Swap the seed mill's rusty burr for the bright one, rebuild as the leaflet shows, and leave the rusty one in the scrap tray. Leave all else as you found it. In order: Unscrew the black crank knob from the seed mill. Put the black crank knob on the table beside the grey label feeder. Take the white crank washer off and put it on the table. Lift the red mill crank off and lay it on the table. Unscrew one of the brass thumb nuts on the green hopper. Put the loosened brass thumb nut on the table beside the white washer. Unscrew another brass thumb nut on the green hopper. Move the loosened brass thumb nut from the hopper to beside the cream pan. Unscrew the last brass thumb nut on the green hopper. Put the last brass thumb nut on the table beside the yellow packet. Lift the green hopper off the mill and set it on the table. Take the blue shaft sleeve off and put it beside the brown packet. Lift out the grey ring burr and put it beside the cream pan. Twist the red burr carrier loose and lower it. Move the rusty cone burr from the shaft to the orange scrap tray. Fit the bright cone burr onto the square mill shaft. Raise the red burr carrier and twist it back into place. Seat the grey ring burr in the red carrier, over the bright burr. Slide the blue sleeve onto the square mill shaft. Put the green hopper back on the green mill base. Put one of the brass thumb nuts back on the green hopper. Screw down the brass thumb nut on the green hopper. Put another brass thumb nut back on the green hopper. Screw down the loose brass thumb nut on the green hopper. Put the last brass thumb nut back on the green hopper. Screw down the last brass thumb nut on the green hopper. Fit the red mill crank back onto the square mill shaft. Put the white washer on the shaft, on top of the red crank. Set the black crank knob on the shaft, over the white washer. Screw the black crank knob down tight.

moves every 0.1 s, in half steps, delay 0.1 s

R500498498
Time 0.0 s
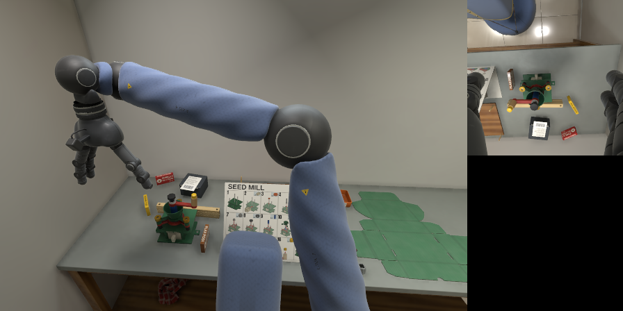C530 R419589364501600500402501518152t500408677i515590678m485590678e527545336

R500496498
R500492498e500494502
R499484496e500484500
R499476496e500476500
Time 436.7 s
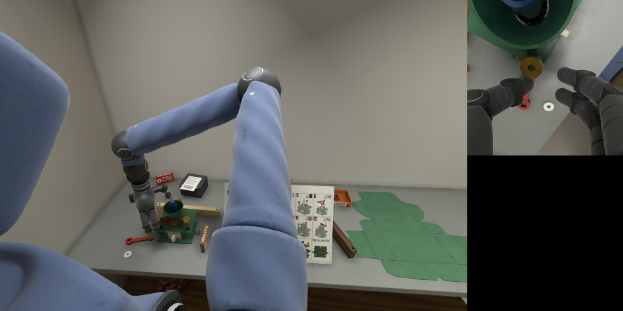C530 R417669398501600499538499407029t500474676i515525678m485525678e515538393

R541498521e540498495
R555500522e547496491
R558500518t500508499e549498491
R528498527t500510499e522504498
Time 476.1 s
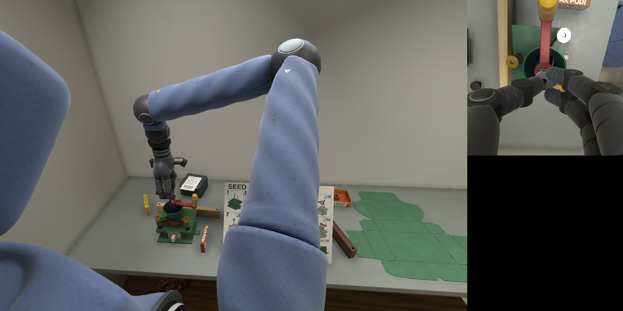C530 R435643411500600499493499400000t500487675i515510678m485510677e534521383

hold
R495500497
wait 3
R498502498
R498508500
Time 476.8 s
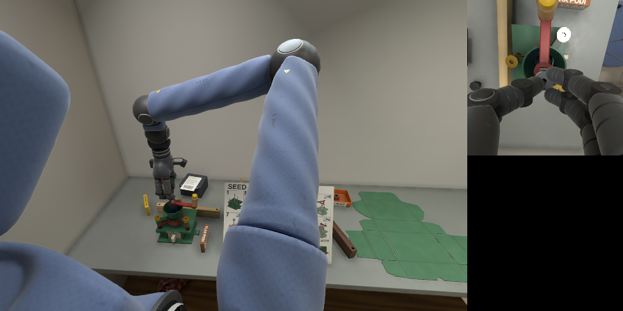C530 R435644411500600499493499400000t500487675i515510678m485510677e533522383

R498508500
R498506498
R497506496
hold
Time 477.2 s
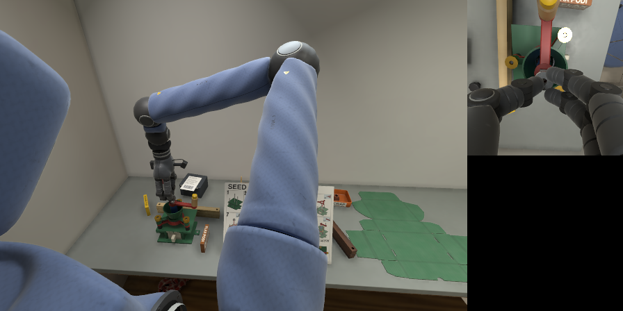C530 R435645412500600499493499400000t500487675i515510678m485510677e533523383

R498508498
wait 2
R496506499
R495504497
hold
R497504494
R499504494
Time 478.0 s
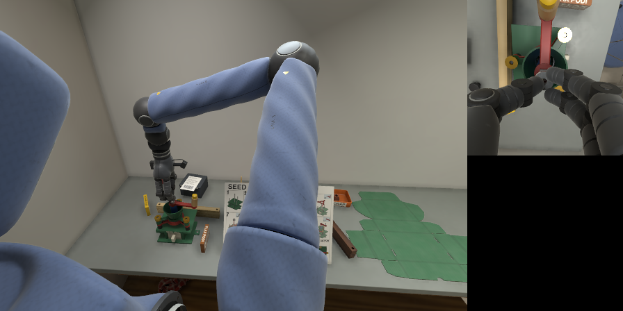C530 R435645412501600499493499400000t500487675i515510678m485510677e533523383

hold
R501504496
R502504498
R500504500
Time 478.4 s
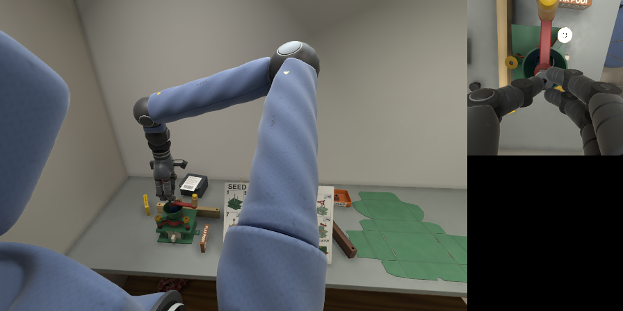C530 R435645411500600500494500400000t500487675i515510678m485510677e534523383

R498504502
R496504501
hold
R496506499
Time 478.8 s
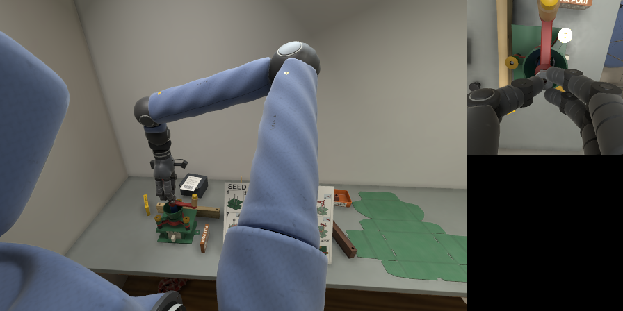C530 R435645412500600499493499400000t500487675i515510678m485510677e533523383

R497508496
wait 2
R497502496
R497494496
R497490496
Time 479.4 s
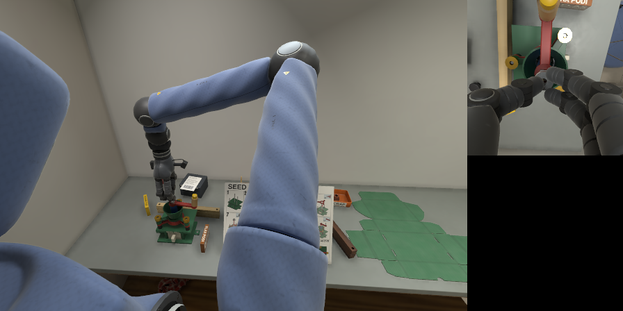C530 R435645412500600499494499400000t500487675i515510678m485510677e533523383

R497488496
R498490498
hold
R498498498
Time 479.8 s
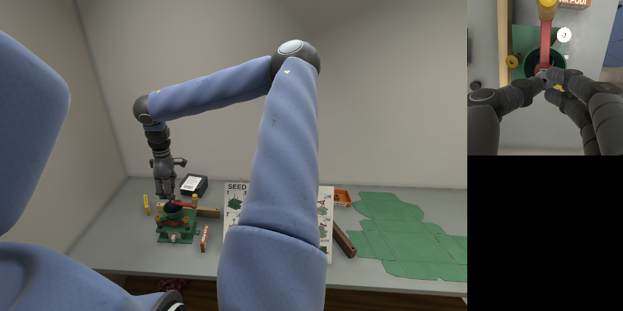C530 R435643412500600499494499400000t500487675i515510678m485510677e534522383

hold
hold
R498504498
R500508498
R500508498
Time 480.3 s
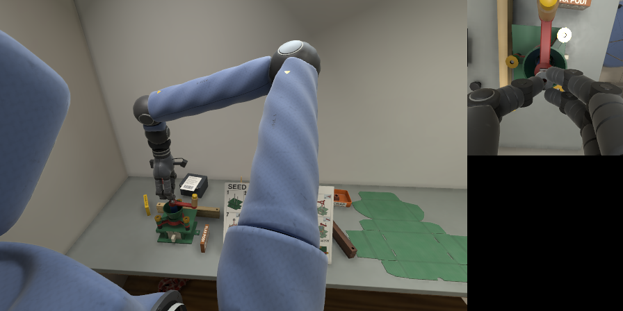C530 R435645412500600499494499400000t500487675i515510678m485510677e534523383

R498506498
R497506496
R495506497
hold
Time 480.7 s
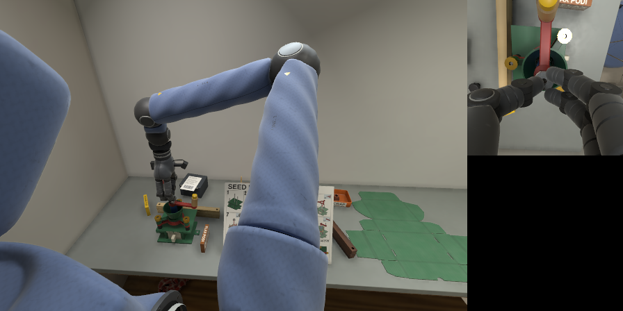C530 R436646411500600499493499400000t500487675i515510678m485510677e533524384

hold
hold
R496502499e498500500
R496506499
R496506499
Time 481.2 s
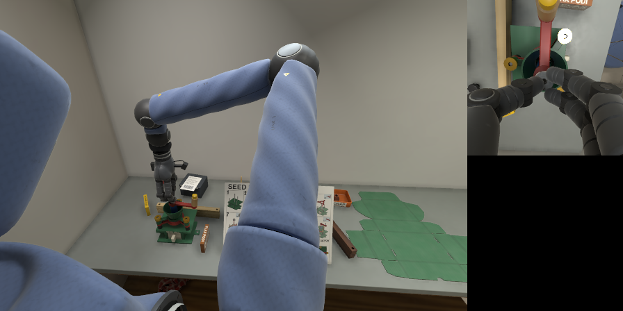C530 R436647412501600499493499400000t500487675i515510678m485510677e533524384

R495504497500500500500
R495502497
hold
hold
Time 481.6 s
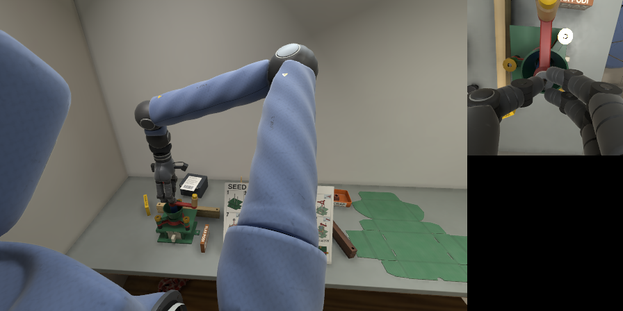C530 R436648411501600499493499400000t500487675i515510678m485510677e533524384

Rt500531481i500475486m500477487
Rt500512493i500493495m500495495
Rt500488500i500514500m500515500
Rt500479502i500522501m500522501
Rt500475503i500524501m500524502
R498498498t500485502i500515501m500514501
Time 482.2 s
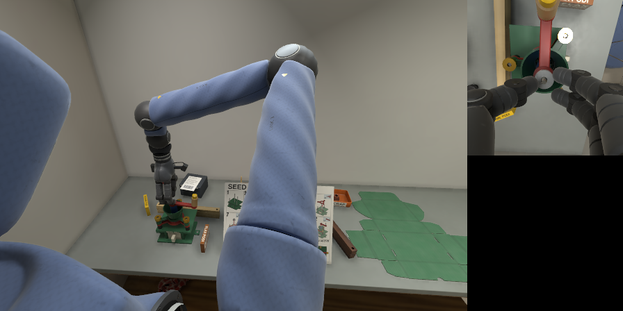C530 R435648411501600499493499400035t500470676i515528678m485528678e533524384

Rt500496500i500505500m500505500
hold
R498496498i500499500m500499500
R498490498
R496480501
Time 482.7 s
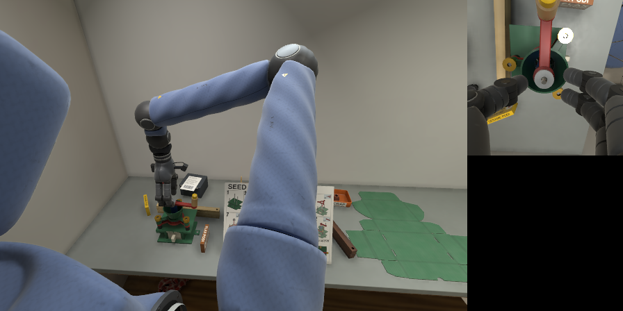C530 R435648411501600499493499400044t500466676i515533678m485533678e533524384

R495470505
R489466516
R480472536
R472490556
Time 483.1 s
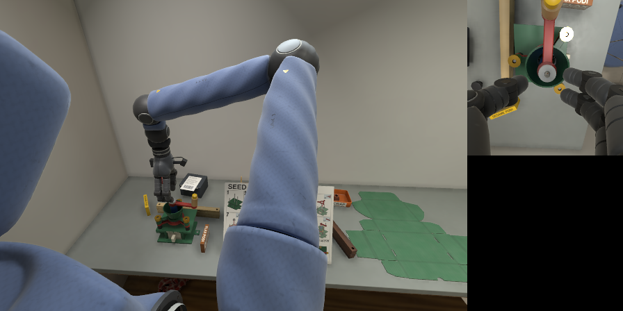C530 R434642415500600499493499400043t500466676i515532678m485532678e531521383

R467512571
R464534578e444528525
R465552574
R466562569
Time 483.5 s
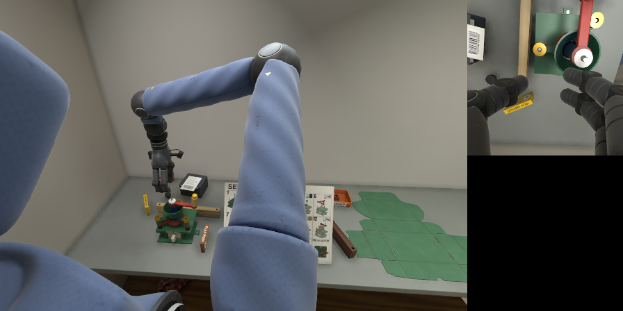C530 R427646431501600498493498400043t500466676i515532678m485532678e518527388

R468566567
R468566569
R468568567
R468568565
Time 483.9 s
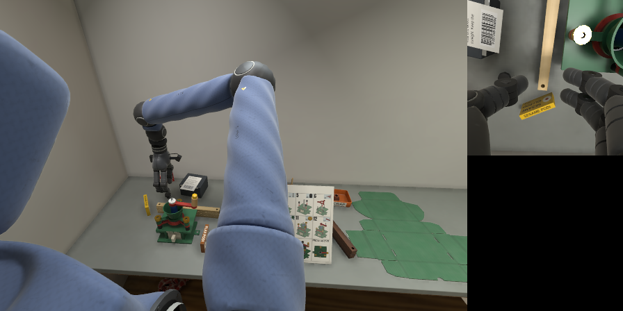C530 R420661447501600498493498400043t500466676i515532678m485532678e505539394

R468568567
R469562565e430560515
R472558556e433554511
R478548545
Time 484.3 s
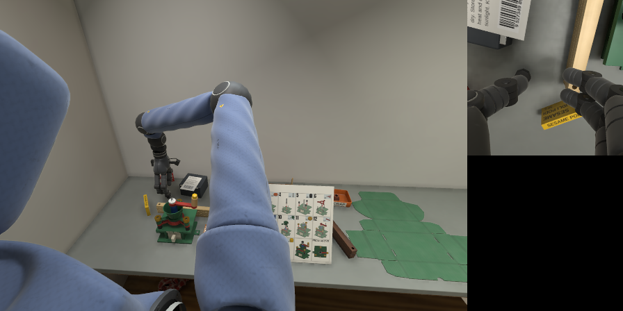C530 R413676462501600498493498400043t500466676i515532678m485532678e490551397

R486534531
R490522522
R492516514
R497508507
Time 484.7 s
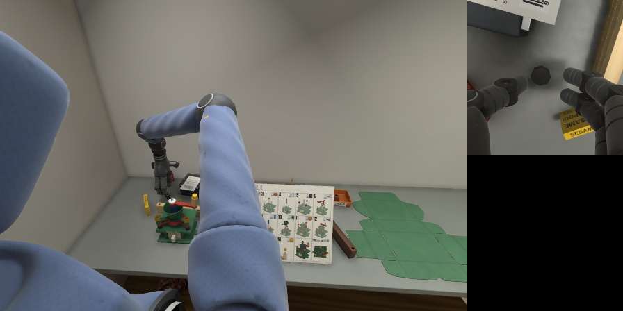C530 R410684469500600499494499400043t500466676i515532678m485532678e484557398

R498502502
hold
hold
hold
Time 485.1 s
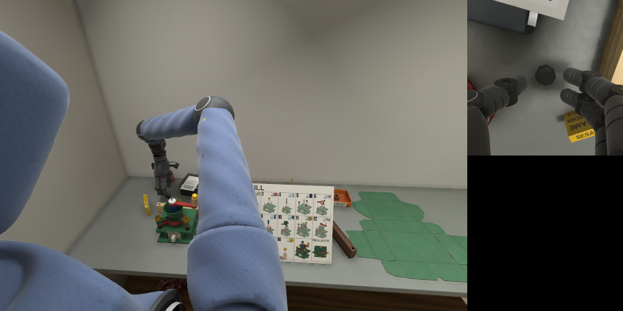C530 R410685470500600499494499400043t500466676i515532678m485532678e484558398

hold
hold
R502496498
hold
R502498498
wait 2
